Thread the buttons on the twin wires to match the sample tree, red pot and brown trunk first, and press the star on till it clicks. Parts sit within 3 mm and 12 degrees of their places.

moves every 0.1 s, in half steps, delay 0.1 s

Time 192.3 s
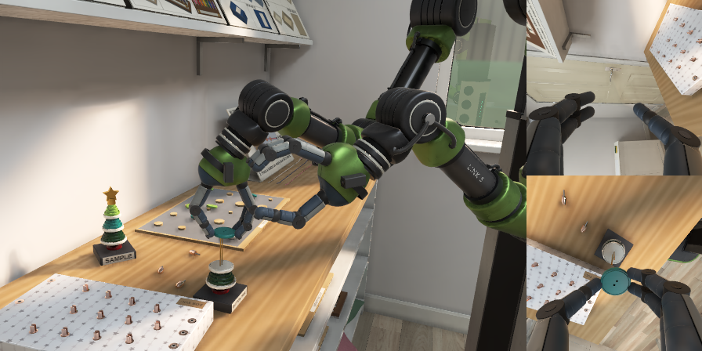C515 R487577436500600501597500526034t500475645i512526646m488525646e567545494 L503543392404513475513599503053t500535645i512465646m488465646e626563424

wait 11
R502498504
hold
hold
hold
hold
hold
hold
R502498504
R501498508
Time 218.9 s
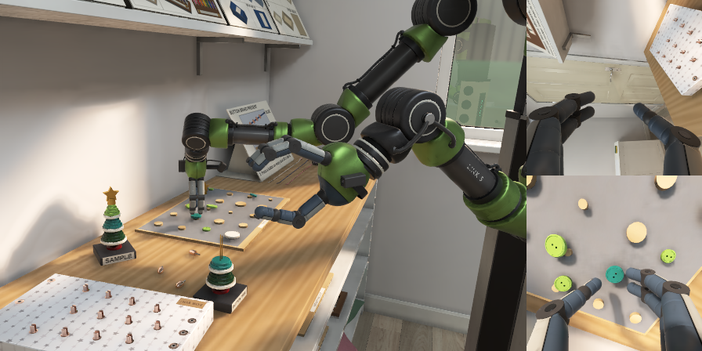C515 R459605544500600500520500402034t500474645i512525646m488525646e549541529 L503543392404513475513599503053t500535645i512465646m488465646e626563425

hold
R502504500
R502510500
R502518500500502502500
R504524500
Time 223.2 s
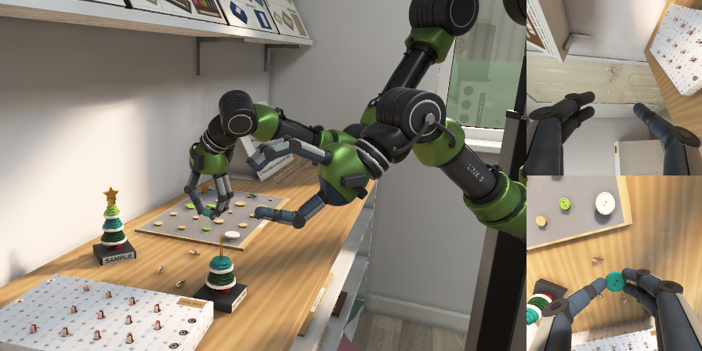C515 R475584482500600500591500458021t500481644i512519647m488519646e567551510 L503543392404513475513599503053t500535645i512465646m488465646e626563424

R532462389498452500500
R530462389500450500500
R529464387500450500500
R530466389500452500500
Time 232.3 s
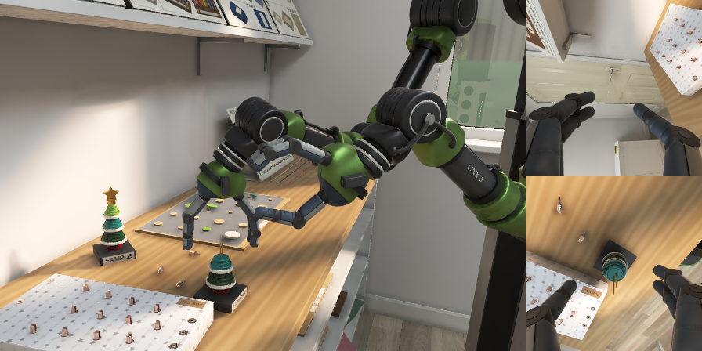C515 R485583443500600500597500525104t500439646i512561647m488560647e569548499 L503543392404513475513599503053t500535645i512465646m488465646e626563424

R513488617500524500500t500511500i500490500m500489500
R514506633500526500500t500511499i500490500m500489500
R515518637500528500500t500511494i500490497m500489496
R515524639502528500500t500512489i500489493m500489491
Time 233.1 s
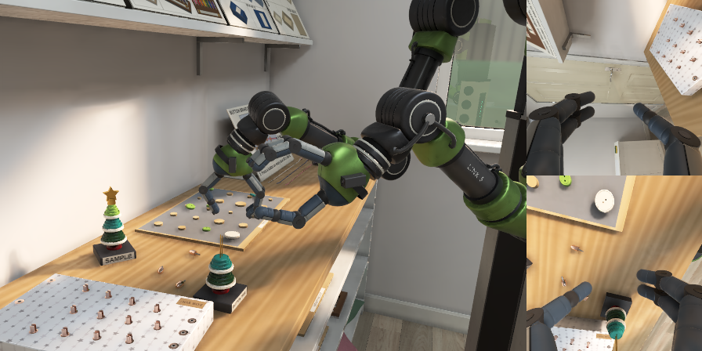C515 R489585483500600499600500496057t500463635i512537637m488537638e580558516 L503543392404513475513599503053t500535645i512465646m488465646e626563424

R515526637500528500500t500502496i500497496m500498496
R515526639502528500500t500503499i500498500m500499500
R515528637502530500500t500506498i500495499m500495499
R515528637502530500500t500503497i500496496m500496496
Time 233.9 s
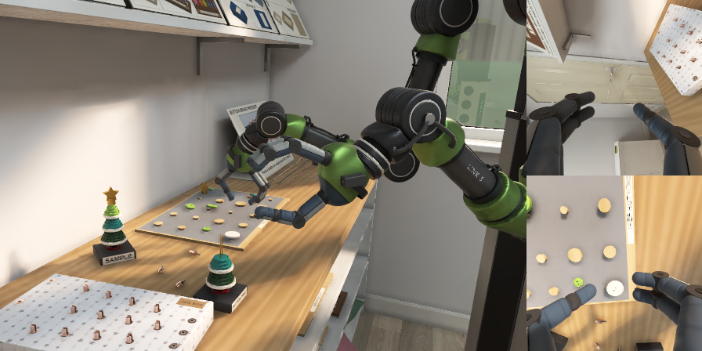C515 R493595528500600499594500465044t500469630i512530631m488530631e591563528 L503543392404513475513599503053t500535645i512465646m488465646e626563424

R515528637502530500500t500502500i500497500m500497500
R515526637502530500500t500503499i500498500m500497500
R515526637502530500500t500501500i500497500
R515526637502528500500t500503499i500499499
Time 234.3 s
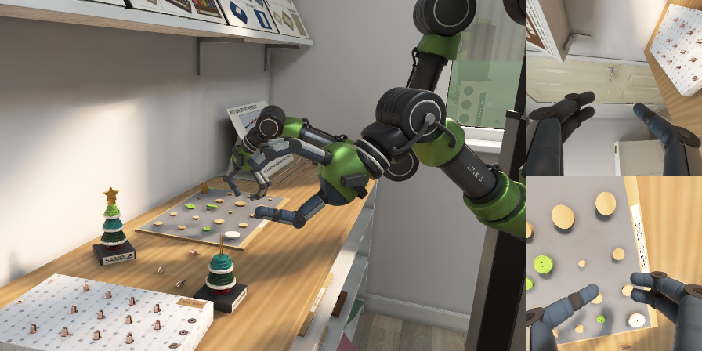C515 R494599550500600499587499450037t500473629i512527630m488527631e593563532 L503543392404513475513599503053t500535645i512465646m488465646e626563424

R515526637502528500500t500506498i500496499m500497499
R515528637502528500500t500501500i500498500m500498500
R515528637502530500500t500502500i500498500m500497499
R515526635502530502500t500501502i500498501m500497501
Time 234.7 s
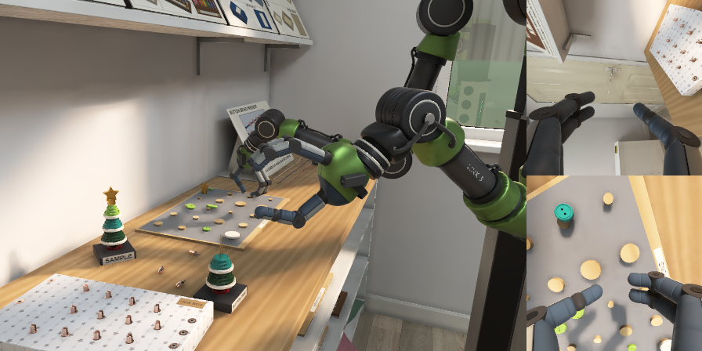C515 R496604572500600499578499437031t500477628i512525630m488525630e592563536 L503543392404513475513599503053t500535645i512465646m488465646e626563424

R514524627502528502500t500501500i500499500m500499500
R513520613502524500500t500504498i500497499m500497499
R511516587502518500500t500501500i500500501m500499500
R509510562502512500500t500503499i500498499m500497499
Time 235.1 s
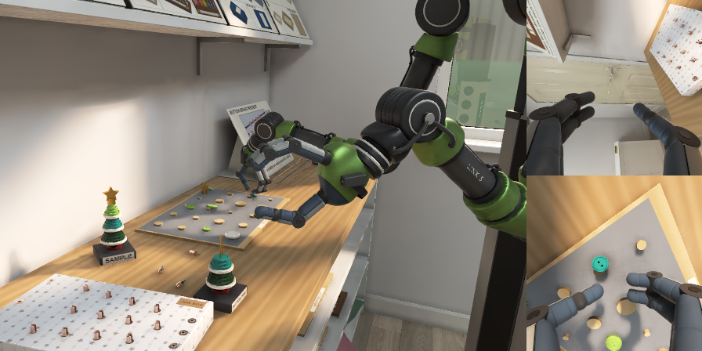C515 R498608592500600499567499426026t500479628i512523630m488522630e588561541 L503543393404513475513599503053t500535645i512465646m488465646e626563424

R507506534t500499502i500498501m500498501
R503500516t500502500i500498500m500498500
Rt500499501i500498501m500500501
hold
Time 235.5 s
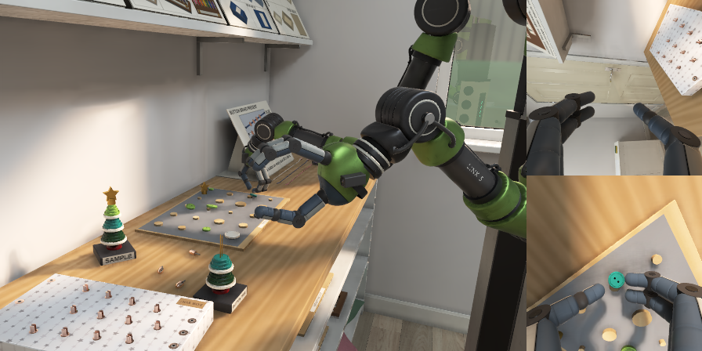C515 R499609598500600500564500423023t500480629i512521630m488520630e586560544 L503543393404513475513599503053t500535645i512465646m488465646e626563424

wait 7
R502500496
hold
hold
hold
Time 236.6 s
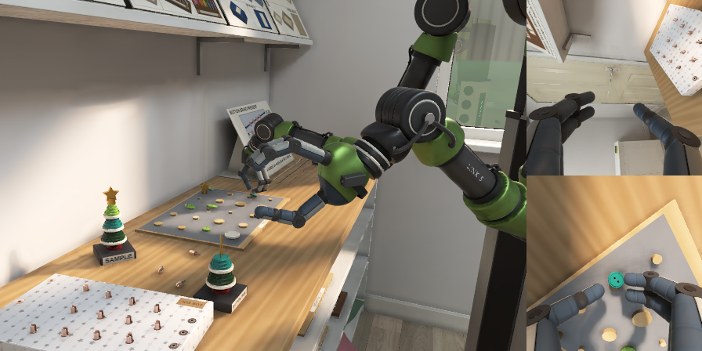C515 R499609598500600500564500423024t500479629i512520631m488520631e586560544 L503543393404513475513599503053t500535645i512465646m488465646e626563424

hold
R502498500498500502500
R504498500496500504500
R504498500495498508500
R506498500495498512500
R506498500491496519500
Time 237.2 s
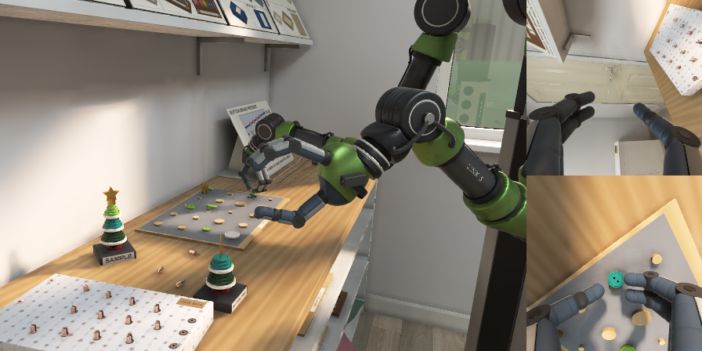C515 R499609598498600498564500423024t500479629i512520631m488520631e587561544 L503543393404513475513599503053t500535645i512465646m488465646e626563424

R508498499490494523500
R508500499490494525500
R508502499490494525500
R506508498493496519500
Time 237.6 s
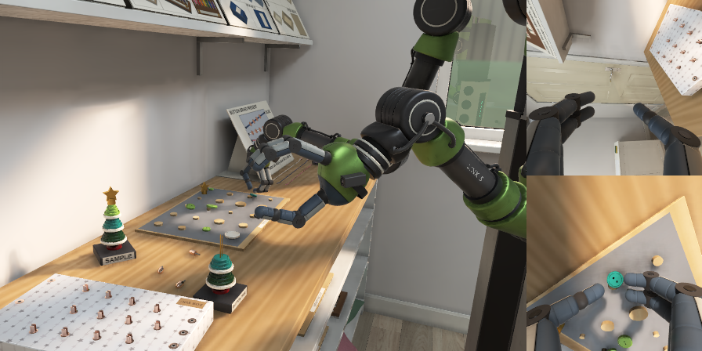C515 R499609598487599493566503425024t500479629i512520631m488520631e591562543 L503543393404513475513599503053t500535645i512465646m488465646e626563424

R502514498495496514500
R498518498
R498518498
hold
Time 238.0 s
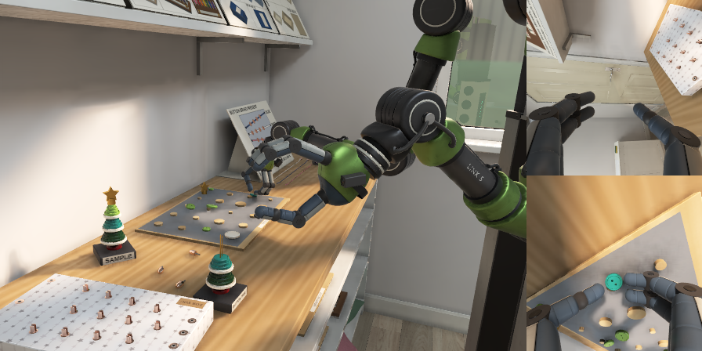C515 R500611597479597489568507427024t500479629i512520631m488520631e595563542 L503543393404513475513599503053t500535645i512465646m488465646e626563424

hold
hold
Rt500504500i500496500m500496500
Ri500495500m500495500
Rt500505500i500495500m500495500
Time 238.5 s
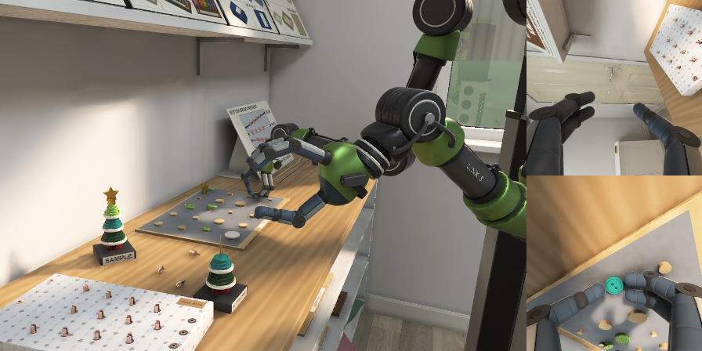C515 R499613597478597489568507427023t500480629i512519631m488520631e595563542 L503543393404513475513599503053t500535645i512465646m488465646e626563424

Rt500505500i500495500m500495500
Rt500499500i500500499m500495500
Rt500501499i500498499m500499499
Rt500503498i500497498m500498498
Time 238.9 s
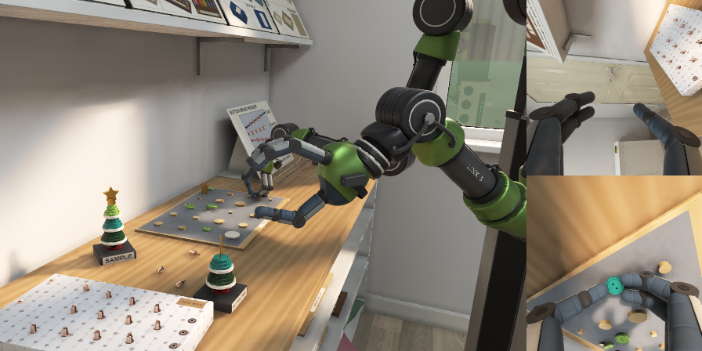C515 R499613597478597489568507427015t500484630i512516631m488515632e595563542 L503543393404513475513599503053t500535645i512465646m488465646e626563424

Rt500505498
Rt500503499
Rt500503499i500497499m500498499
Ri500496499m500497499
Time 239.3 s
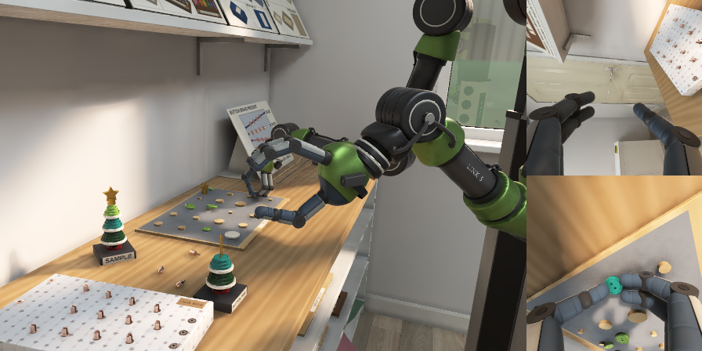C515 R499613597478597489568507427012t500485628i512515630m488514630e595563542 L503543393404513475513599503053t500535645i512465646m488465646e626563424

R500498498500500498500
R500496498502500494500t500504498
R500490498507500487500i500496498
R498482496510500477500t500505498m500497499
R497472482514502471500
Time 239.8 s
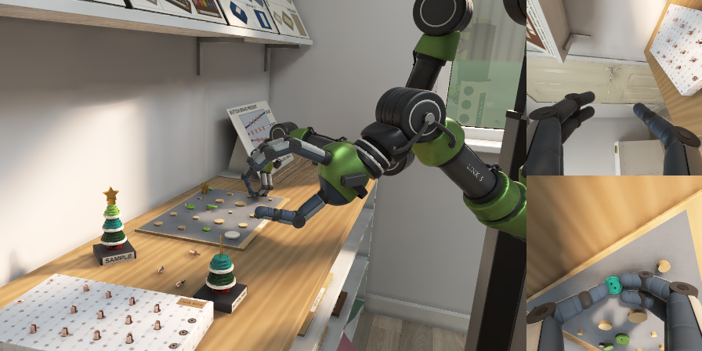C515 R499612597481598490568506427012t500485629i512515631m488514630e594562542 L503543393404513475513599503053t500535645i512465646m488465646e626563424

R493466458516502469500
R490464427514504475500
R488466395509504483500
R486468373503506492500
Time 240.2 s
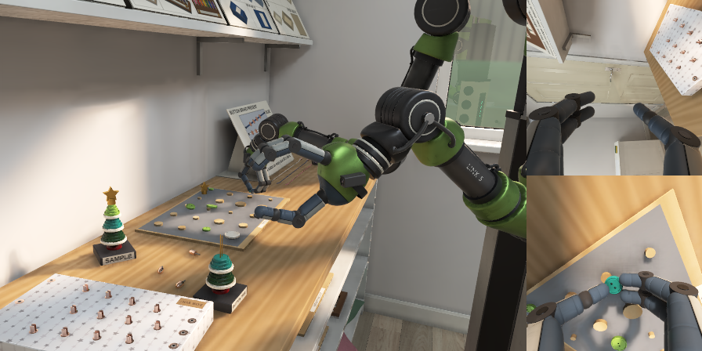C515 R498608592497600498568501426012t500485629i512515631m488514630e589561542 L503543393404513475513599503053t500535645i512465646m488465646e626563424

R485468363
R485470359500506500500
R485470357500506500500
R485470357498506500500
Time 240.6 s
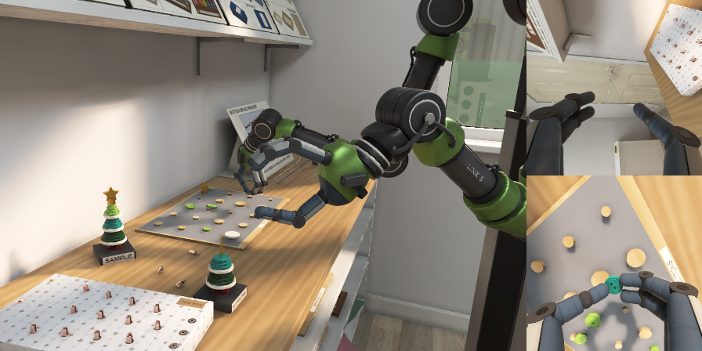C515 R496603571500600500566500425012t500485629i512515631m488514630e590562536 L503543392404513475513599503053t500535645i512465646m488465646e626563424

R485470357498506500500
R485470357498506500500
R485470357498506500500
R485470357498506500500
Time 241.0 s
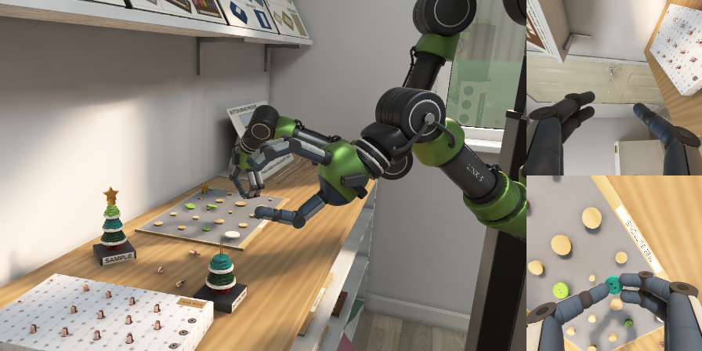C515 R493598548500600500563500422012t500485629i512515631m488514630e589562531 L503543392404513475513599503053t500535645i512465646m488465646e626563424

R485470357498506498500
R487472357500506498500
R485470357500506500500
R485470357500506500500
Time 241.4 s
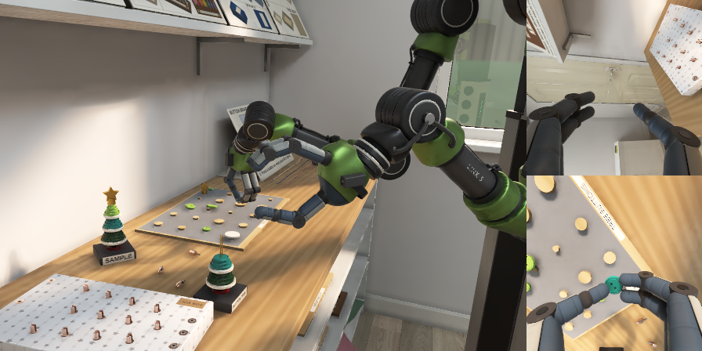C515 R491594525500600500560500420012t500485629i512515631m488514630e583560526 L503543392404513475513599503053t500535645i512465646m488465646e626563424

R485470357498506500500
R485470357498506500500
R485470359498506500500
R485470359498506500500
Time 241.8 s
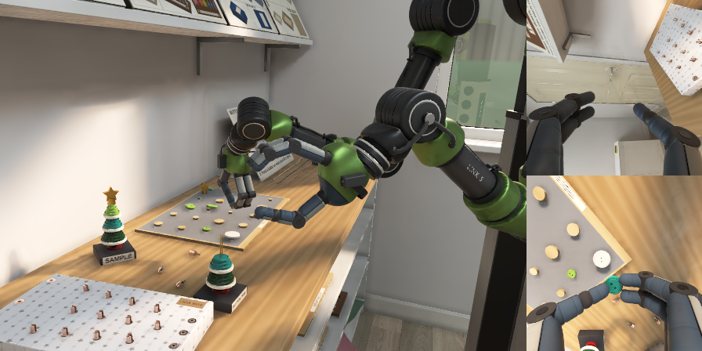C515 R488589502500600500557500418012t500485629i512515631m488514630e576557517 L503543392404513475513599503053t500535645i512465646m488465646e626563424

R487470359498506500500
R487468359500506500500
R487468357500506500500
R485468357500506500500
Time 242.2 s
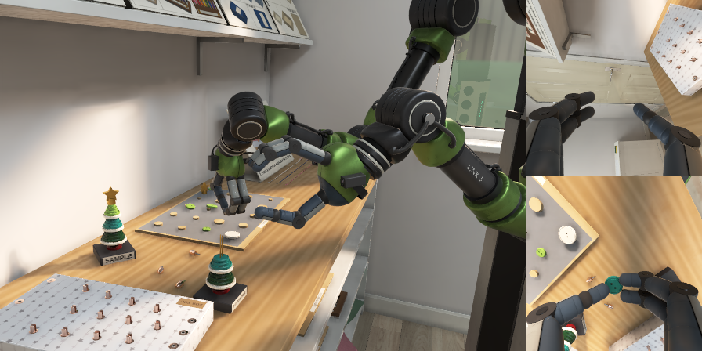C515 R485585479500600500554500416012t500485629i512515631m488514630e568550506 L503543392404513475513599503053t500535645i512465646m488465646e626563424

R485470359498506500500
R485472365498506500500
R488478373498506500500
R490486392
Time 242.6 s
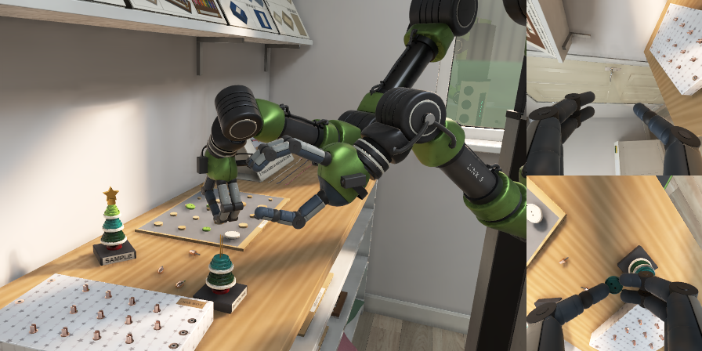C515 R482580456500600500551500414012t500485629i512515631m488514630e560539492 L503543392404513475513599503053t500535645i512465646m488465646e626563424

R494496420
R498500452498502500500
R500500476
hold
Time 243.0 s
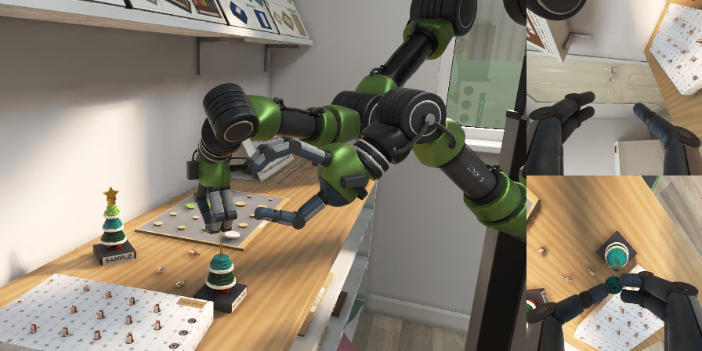C515 R481579441500600500550500413012t500485629i512514631m488514631e555528482 L503543392404513475513599503053t500535645i512465646m488465646e626563424

hold
hold
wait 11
R502498506
hold
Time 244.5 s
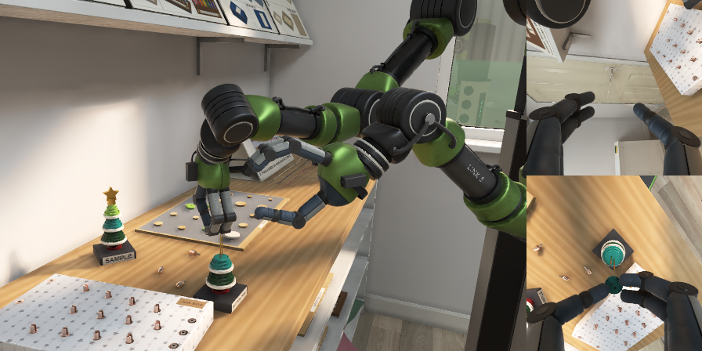C515 R481579439500600500549500413012t500485629i512514631m488514630e554527481 L503543392404513475513599503053t500535645i512465646m488465646e626563424

hold
hold
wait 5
R506498504502500500500
R508498505504500500500
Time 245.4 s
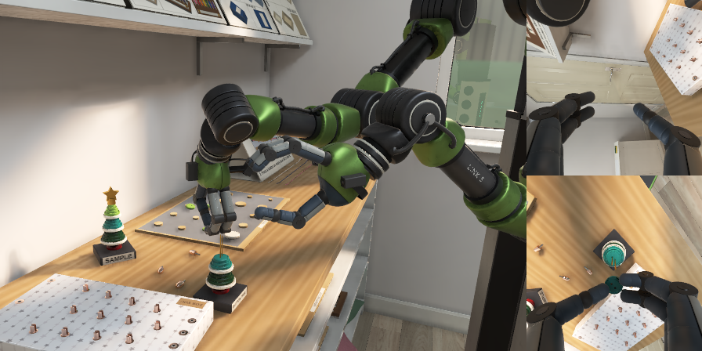C515 R481579440500600500549500413012t500485629i512514631m488514630e555528481 L503543392404513475513599503053t500535645i512465646m488465646e626563424

R512498505506500500500
R515498507506500500500
R515498507506500498500
R515498509506500498500
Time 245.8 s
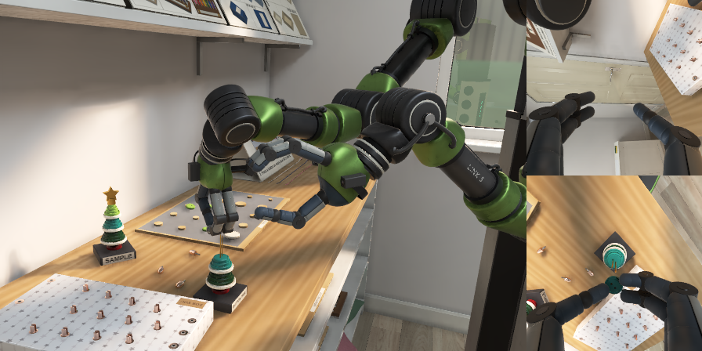C515 R482579440500600502549502413012t500485629i512514631m488514630e555528481 L503543392404513475513599503053t500535645i512465646m488465646e626563424

R515498507506502498500
R515500507506502500500
R515500507506502500500
R513504507506500500500
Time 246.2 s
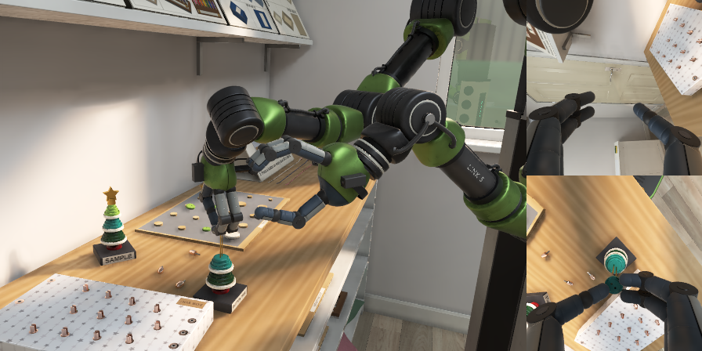C515 R484579441502600506549504413012t500485629i512514631m488514630e556529481 L503543392404513475513599503053t500535645i512465646m488465646e626563424

R508506505
R506510504t500505497
R502512502
R502512502
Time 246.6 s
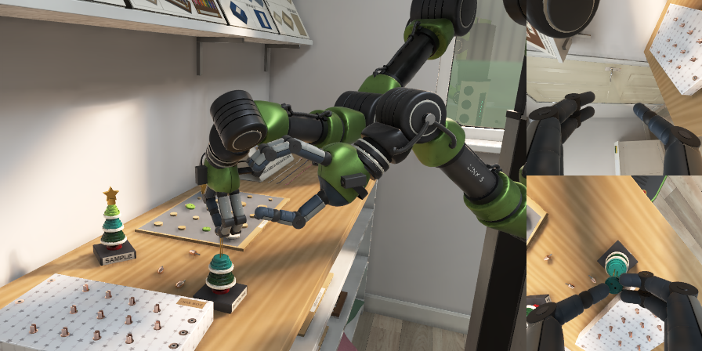C515 R485580442502600508549506413012t500485629i512515631m488514631e557529481 L503543392404513475513599503053t500535645i512465646m488465646e626563424

R502512502
R502510502
R502510502
R502508502
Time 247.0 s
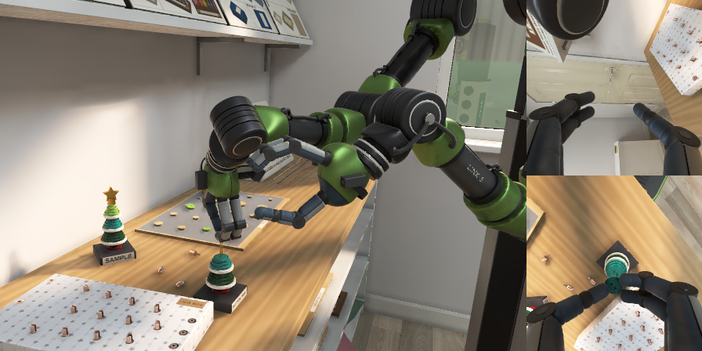C515 R485583442502600508549506413012t500485629i512515631m488514631e557529481 L503543392404513475513599503053t500535645i512465646m488465646e626563424

hold
hold
hold
hold
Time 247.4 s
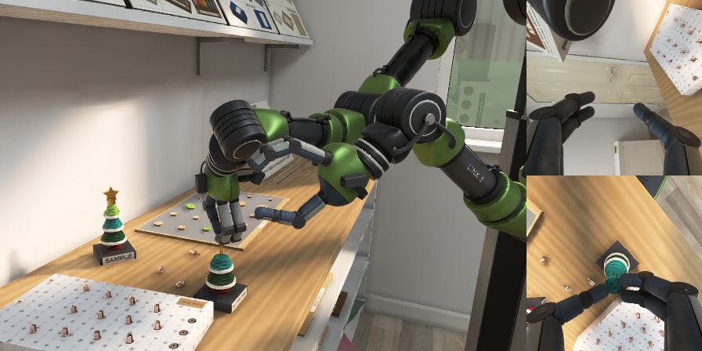C515 R485584442502600508549506413012t500485629i512515631m488514631e557529481 L503543392404513475513599503053t500535645i512465646m488465646e626563424

R502506502
R502514502
R502530502
R502542502
R502542502
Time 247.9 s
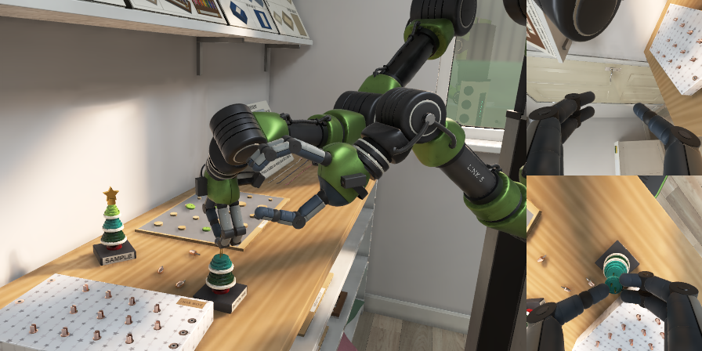C515 R485586442502600508549506413012t500485629i512515631m488514631e557529481 L503543392404513475513599503053t500535645i512465646m488465646e626563424

R502534502
R502520502
Rt500504498i500497499m500497499
Rt500501499i500499499m500499499
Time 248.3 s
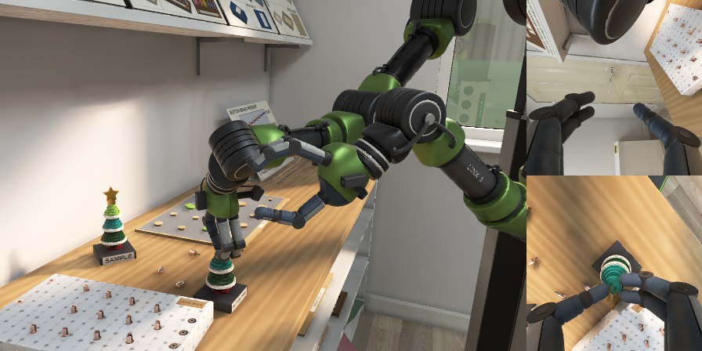C515 R485592442502600508549506413012t500485629i512515631m488514631e556528480 L503543392404513475513599503053t500535645i512465646m488465646e626563424

Rt500499500i500501500m500501500
Rt500498500i500502500m500502500
Rt500496500i500504500m500504500
Rt500493500i500506500m500507500
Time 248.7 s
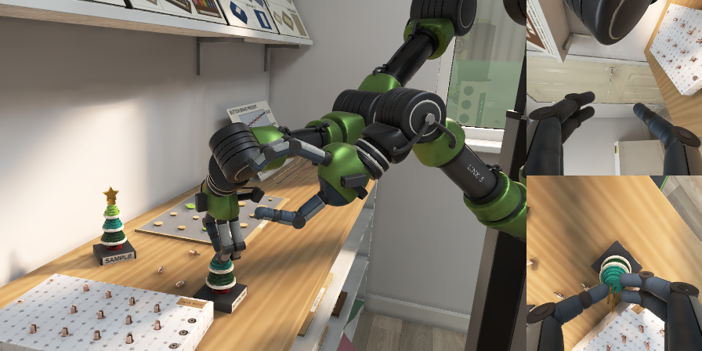C515 R485593442502600508549506413014t500485629i512515631m488515631e556528480 L503543392404513475513599503053t500535645i512465646m488465646e626563424

Rt500494501
hold
hold
Ri500501500
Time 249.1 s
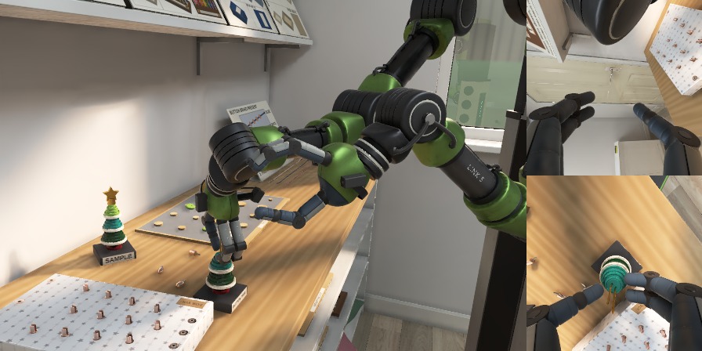C515 R485593442502600508549506413027t500478630i512521631m488522631e556528480 L503543392404513475513599503053t500535645i512465646m488465646e626563424

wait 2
R502488502t500498500i500501500m500501500
R502474504496500500500t500496500i500504500m500504500
R502448504494500502500t500495500i500504500
R502426506490500503500i500504500
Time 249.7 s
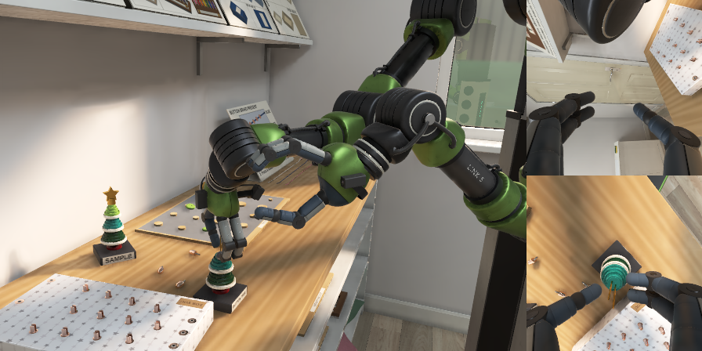C515 R485591442502600507549506413031t500475630i512523631m488524631e556529480 L503543392404513475513599503053t500535645i512465646m488465646e626563424

R503410514488498503500t500497500i500504500m500504500
R504410530488494503500t500501500i500499500m500499500
R505436564492484501500t500504499i500496499m500497499
R506472598496474500500t500504500i500496500m500496500
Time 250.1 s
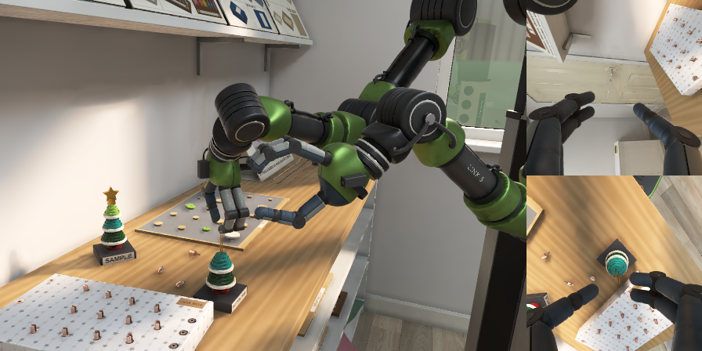C515 R485577444500600501550501414036t500473630i512526631m488526631e558533484 L503543392404513475513599503053t500535645i512465646m488465646e626563424

R505510620498468500500t500504498i500497499m500497499
R506536626500466500500t500505498i500497499m500496499
R506554624500466500500t500503498i500498499m500498499
R507562620502468500500t500498500i500501500m500501500
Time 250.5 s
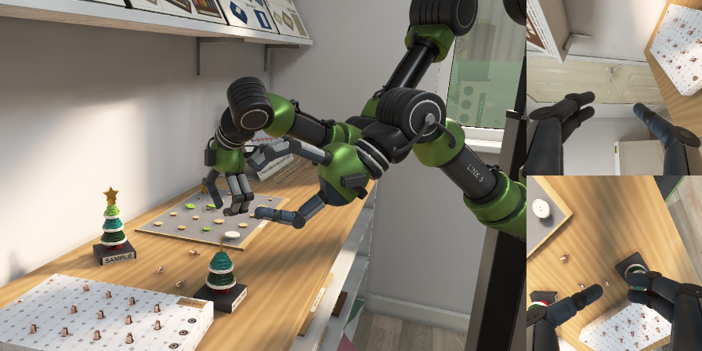C515 R486578462500600500564500424026t500478628i512522630m488522630e564544496 L503543392404513475513599503053t500535645i512465646m488465646e626563424

R505566618502468500500t500495502i500504501m500504501
R505568618500468500500t500494502i500505501m500505501
R505570618500468502500
R507570618500468502500t500496500i500504500m500504500
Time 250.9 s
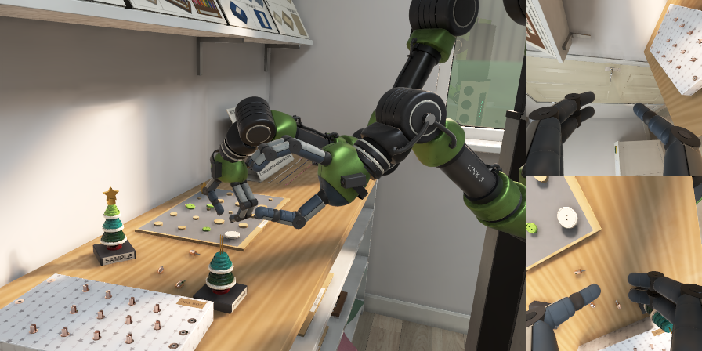C515 R486589481501600500577500437034t500474629i512525630m488525630e572553509 L503543392404513475513599503053t500535645i512465646m488465646e626563424

R507570618500468502500t500497500
R507568616500470500500t500497500i500503500m500503500
R504562608500472500500
R505556596500476502500
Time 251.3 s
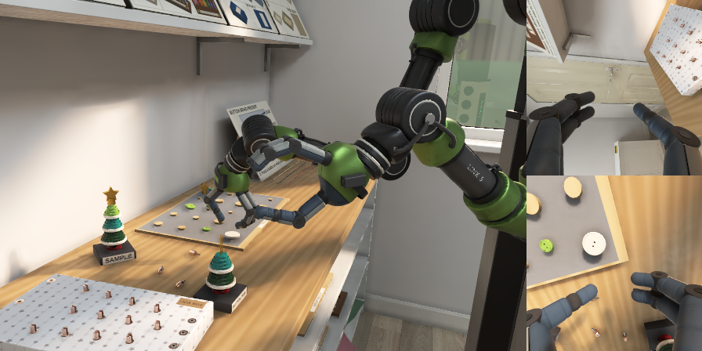C515 R487601500500600500587499451041t500470629i512529631m488528630e581559519 L503543392404513475513599503053t500535645i512465646m488465646e626563424

R504542574500480502500
R504530550500486502500
R502516528
hold
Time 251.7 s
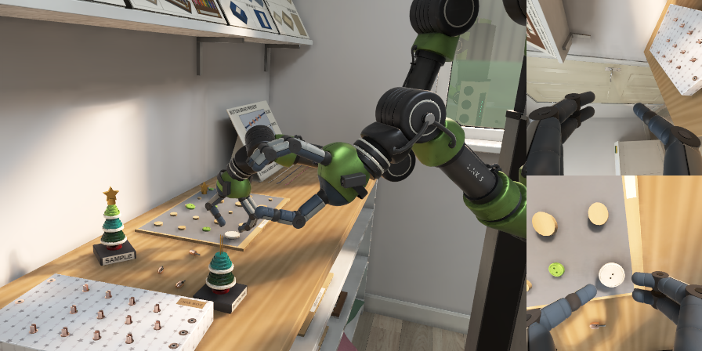C515 R487608511500600500592500461042t500470629i512529631m488529630e586561525 L503543392404513475513599503053t500535645i512465646m488465646e626563424

hold
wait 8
R502504500
R502512500
R502522500
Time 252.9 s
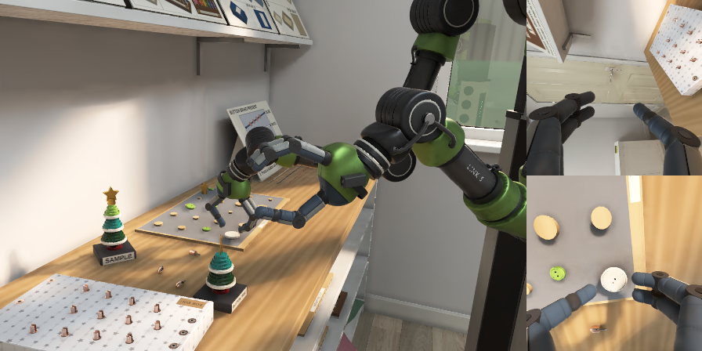C515 R487608512500600500592500461042t500470629i512529631m488529630e587561525 L503543392404513475513599503053t500535645i512465646m488465646e626563424

R500528500500498500500
R500526500
R500522500
hold
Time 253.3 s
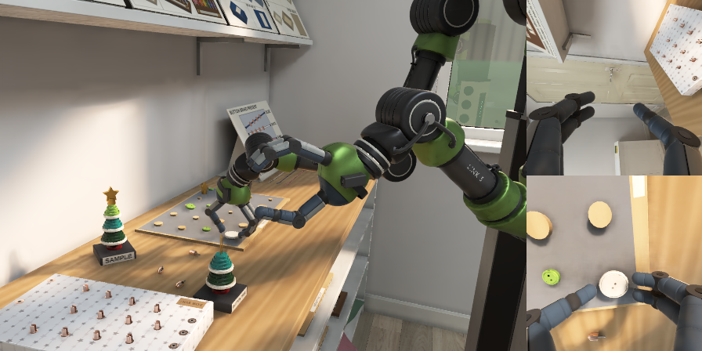C515 R487612512500600500592500462042t500470629i512529631m488529630e587562525 L503543392404513475513599503053t500535645i512465646m488465646e626563424

hold
R502502500
hold
Rt500505500i500495500m500495500
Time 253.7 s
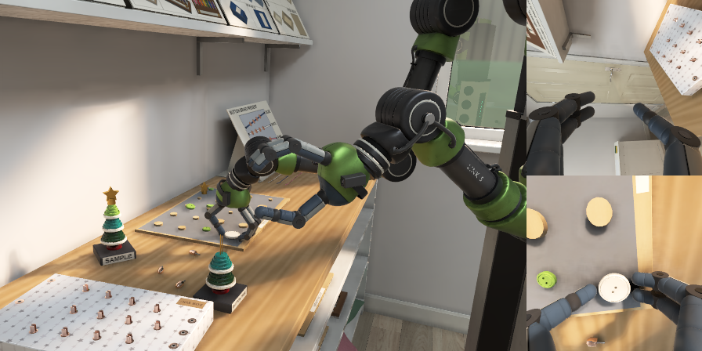C515 R487614512500600500593500462042t500470629i512529631m488529630e587562525 L503543392404513475513599503053t500535645i512465646m488465646e626563424

hold
Rt500505500i500495500m500495500
Rt500505500i500495500m500495500
Rt500501500i500499500m500499500
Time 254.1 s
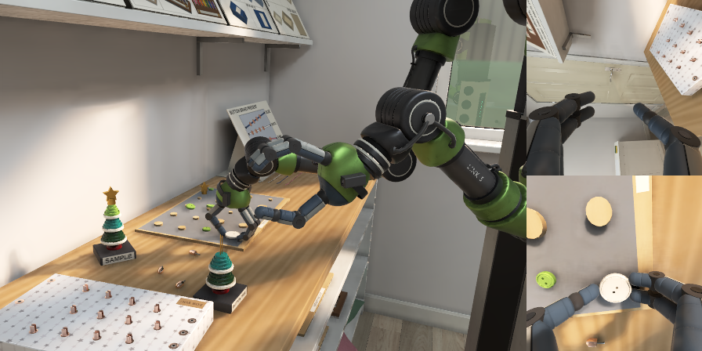C515 R487614512500600500593500462034t500474629i512525631m488525631e587562525 L503543392404513475513599503053t500535645i512465646m488465646e626563424

Rt500503498i500498499m500498499
Rt500507497i500495498m500496498
Rt500509495i500494497m500494497
Rt500508496
Rt500508497i500493498m500493498
